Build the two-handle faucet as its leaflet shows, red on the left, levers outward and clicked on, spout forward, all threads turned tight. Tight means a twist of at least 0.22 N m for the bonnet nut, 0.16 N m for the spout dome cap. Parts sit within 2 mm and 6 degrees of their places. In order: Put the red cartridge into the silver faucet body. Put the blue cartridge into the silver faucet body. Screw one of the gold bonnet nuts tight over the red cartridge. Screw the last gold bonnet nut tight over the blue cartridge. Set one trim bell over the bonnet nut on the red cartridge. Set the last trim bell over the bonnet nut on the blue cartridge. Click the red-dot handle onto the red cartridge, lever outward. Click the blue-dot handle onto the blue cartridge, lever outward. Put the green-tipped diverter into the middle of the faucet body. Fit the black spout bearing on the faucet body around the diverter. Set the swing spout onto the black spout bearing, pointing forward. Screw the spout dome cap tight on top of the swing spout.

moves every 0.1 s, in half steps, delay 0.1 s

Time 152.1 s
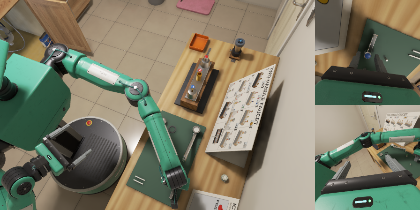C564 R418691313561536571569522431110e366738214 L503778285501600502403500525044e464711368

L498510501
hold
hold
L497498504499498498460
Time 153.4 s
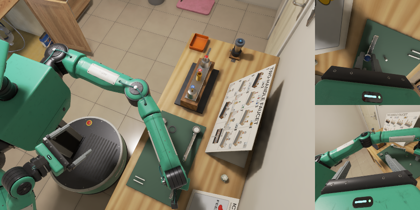C564 R418691313561536571569522431110e366738214 L503775285501600502403501525023e464710368

L507414542
L511422567
L518442588
L520462600498502501500e526474593
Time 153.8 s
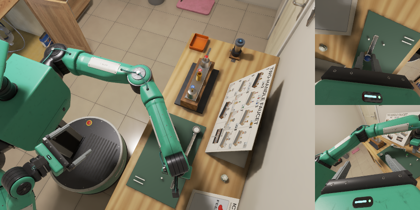C564 R418691313561535571569522431110e366738214 L505758296502600502403501525023e469701379

L521474607
L520478608
L520478608
L521478607
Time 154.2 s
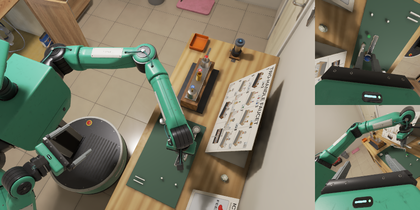C564 R418691314561536571569522431110e366738214 L510753318501600501403501525023e474696401

L521478607
L521478605
L519478606
L519478606498500501500
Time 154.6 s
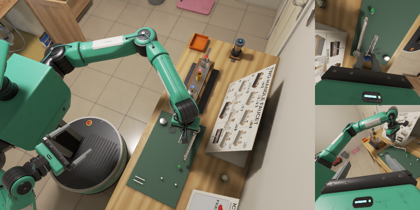C564 R418691314561536571569522431110e366738214 L515748342501600501403501525023e474695422

L521480605
L521478605
L520478603e479492566
L520478603
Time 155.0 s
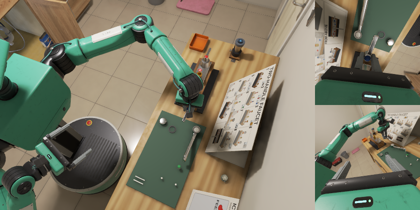C564 R418691314561536571569522431110e366738214 L520744365500600500403500525023e470694441

L520478603500502500500
L519480601
L518486592
L515494578
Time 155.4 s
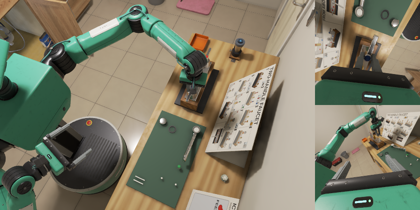C564 R418691314561536571569522431110e366738214 L525740387500600499404500526023e464693456

L509508550
L503518526
L500512509500500500500
L498502501
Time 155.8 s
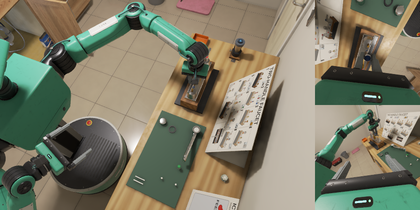C564 R418691314561536571569522431110e366738214 L527743397500600500404500526023e461695462

hold
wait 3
L496498497
hold
L498498496
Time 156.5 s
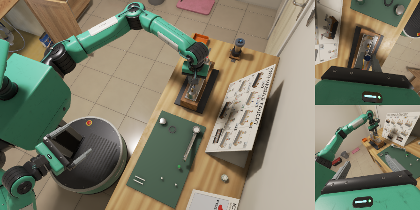C564 R418691314561536571569522431110e366738214 L527743397500600499404500526023e461695463

hold
L497496499
hold
L496496497
L496498493
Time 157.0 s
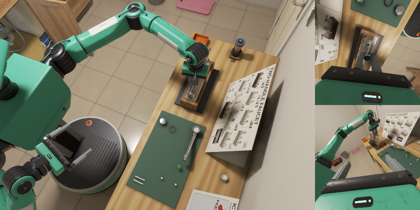C564 R418691314561536571569522431110e366738214 L527743397500600499404500526023e461695462

L494500489
L494500489
L496498488
L496498488
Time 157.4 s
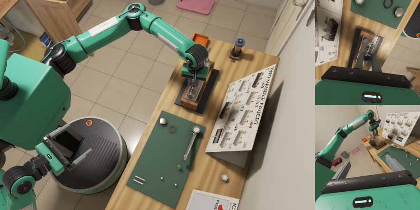C564 R418691314561536571569522431110e366738214 L527743395500600499404500526023e462696461

L494500489
L494502489
L495502491
L497504495
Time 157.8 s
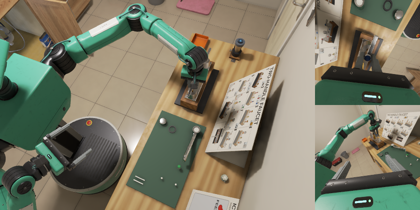C564 R418691314561536571569522431110e366738214 L526744392500600499404500526023e462696460

L496508497
L497508499e501498497
L498508501
L498508501
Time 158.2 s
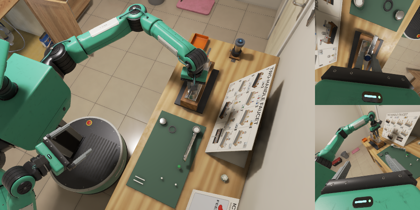C564 R418691314561536571569522431110e366738214 L526746392500600499404500526023e463696460

L497510499
L497508499
L497508499
L497508499
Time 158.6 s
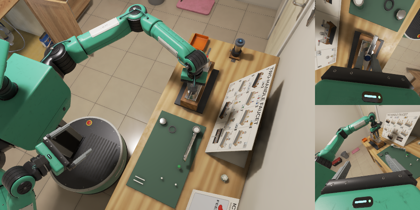C564 R418691314561536571569522431110e366738214 L526749392500600499404500526023e463697460

L498508501
L498508501
L497508499
L497510499
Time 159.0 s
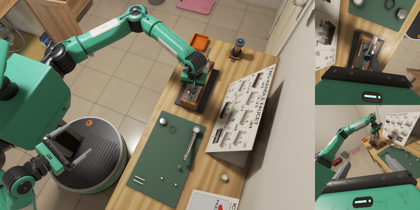C564 R418691314561536571569522431110e366738214 L526751392500600499404500526023e463697460

L497514499
L497520499
L497524499
L497528499
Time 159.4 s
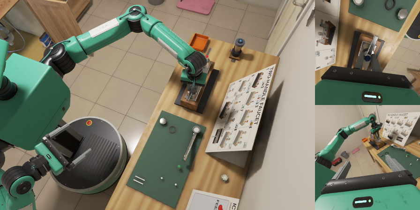C564 R418691314561536571569522431110e366738214 L526751392500600499404501526023e463698460

L497530499
hold
hold
hold
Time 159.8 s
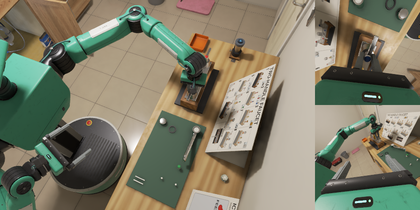C564 R418691314561536571569522431110e365739214 L526752392500600499404501526023e463698460

L498508501
L498494501
L498490501
hold
hold
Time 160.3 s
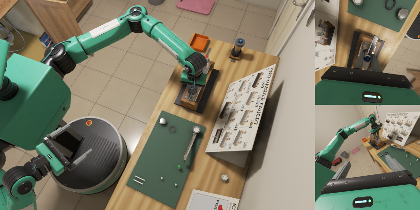C564 R418691314561536571568522431110e366739214 L526752392500600499404500526023e463698460

hold
L496496500
hold
hold
hold
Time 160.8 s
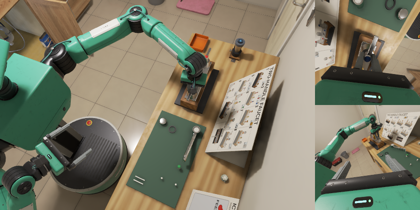C564 R418691314561536571569522431110e366738214 L526752392500600499404500526023e463698460

L497496499
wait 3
L496496500500500500511
hold
hold
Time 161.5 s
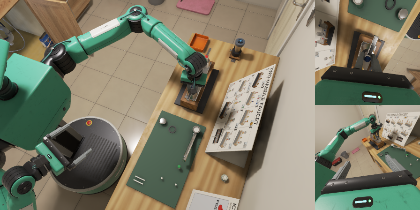C564 R418691314561536571569522431110e366738214 L526752392500600499404500526033e463698460

L498498501
hold
L499486498
L497466499
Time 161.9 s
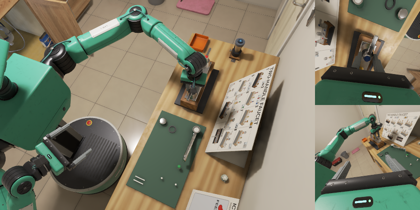C564 R418691314561536571569522431110e366738214 L526752392500600499404500526034e462698461

L496446493500496500500
L494432485498488501500
L491442471496480500500
L488466457494470501500
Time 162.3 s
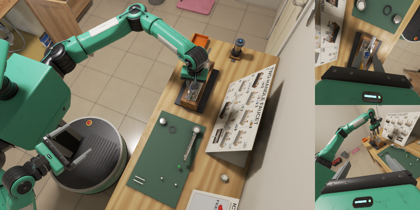C564 R418691314561536571569522431110e366738214 L526740390500600498402500520034e463695459

L486488449492466502500
L487502448491466500500
L487508448491464500500
L486510449490464499500
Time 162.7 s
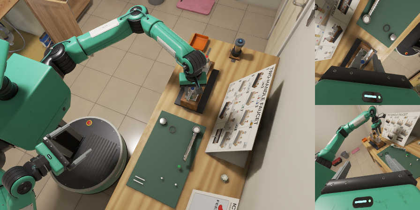C564 R418691314561536571569522431110e366738214 L523738378500600492400500495034e465694455

L486512449490464499500e508502485
L488510449490464499500e508500482
L488508449491466496500
L488512449491466496500
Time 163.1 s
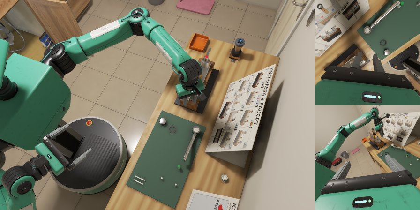C564 R418691314561536571569522431110e366738214 L521741367505599486406500467034e466694452

L488512449491464496500
L488510449493464495500
L488510449493464495500
L489510451493466495500
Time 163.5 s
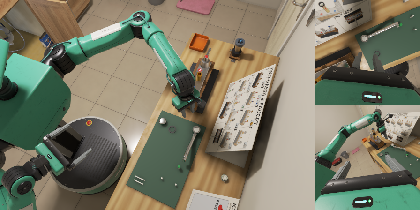C564 R418691314561536571569522431110e366738214 L519744356513598482418500443034e468695448

L489510451493466495500
L491510450493464495500
L489510451494464494500
L489510451495464491500e511492458
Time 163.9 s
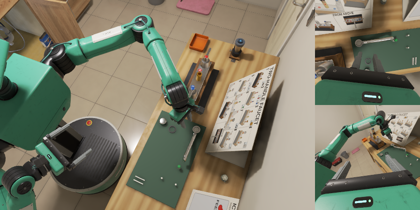C564 R418691314561536571569522431110e366738214 L517746345521596482436500423034e470696442

L490510453495464491500
L490510453495464491500
L490510453496464493500
L489510454496464493500
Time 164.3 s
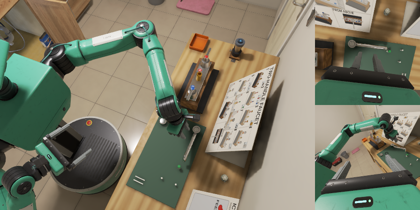C564 R418691314561536571569522431110e366738214 L515749334532594486460500408034e472694433

L489510454497466490500
L490510456498466492500
L490510456498464492500
L490510456500464491500
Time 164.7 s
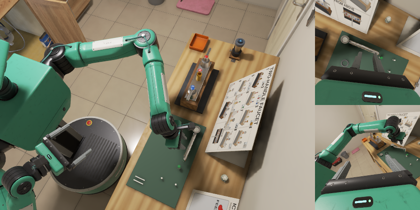C564 R418691314561536571569522431110e366738214 L513752324540591494486500401034e474694420

L489512454500464491500
L487512455500466491500
L488516457500466491500
L488522457501464490500
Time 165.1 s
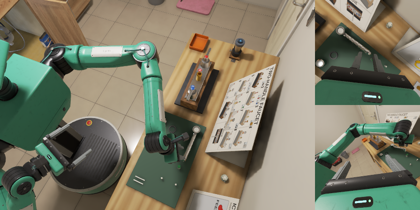C564 R418691314561536571569522431110e366738214 L511755313546588506513500401034e474695404

L489538463502468492500
L491554471502476495500
L493554483501484497500
L495542496
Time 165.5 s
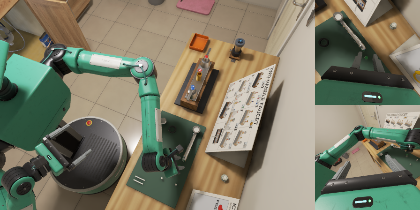C564 R418691313561536571569522431110e366738214 L509765305548586518534500406034e471700388

L498524501
hold
hold
hold
hold
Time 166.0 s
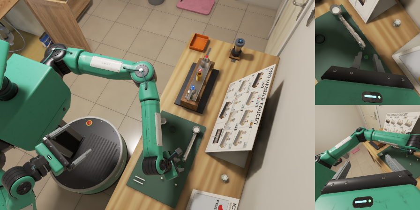C564 R418691313561536571569522431110e366738214 L509769305548586518536500407034e471704386

hold
L500498504
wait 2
L499500503
L497514504
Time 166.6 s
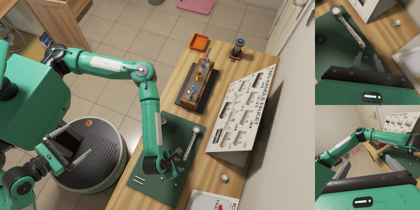C564 R418691313561536571569522431110e366738214 L509769305548586518536500407034e471704386

L497528504
L499532503500498500500e497512490
L498528501e496512493
L498516501
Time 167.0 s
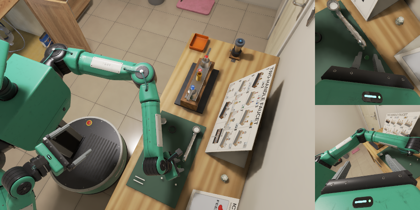C564 R418691313561536571569522431110e366738214 L509775306548586519536500407034e471706385

L499504503
hold
L499498503500500500466
hold
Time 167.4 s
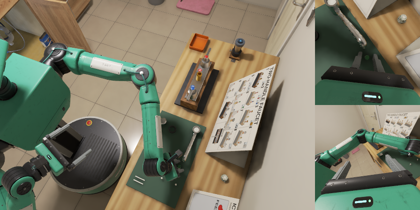C564 R418691313561536571569522431110e365738214 L509777306548586519536500407034e471707385

hold
hold
hold
hold
L499480503
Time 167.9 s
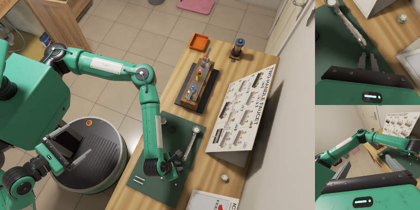C564 R418691313561536571569522431110e365738214 L509777305548586519536500407013e471707385

L499460503
L497436504
L497416504
L499402507500502500500
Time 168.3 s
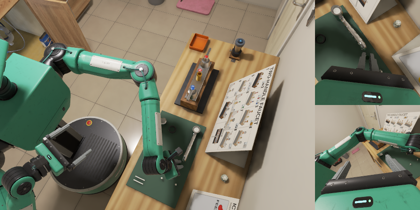C564 R418691313561536571569522431110e365738214 L509767306548586519536500407013e471703386

L502400520
L508408544500504500500
L514422568500506500500
L516450589500506500500
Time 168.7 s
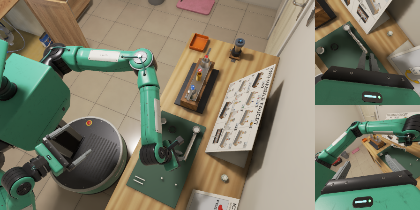C564 R418691313561535571569522431110e365738214 L510746312549585517534500406013e472692392

L520472600500508500500e504482600
L521484605500510500500e500490605
L521486605500510500500e495496605
L520488603500508500500e491500601
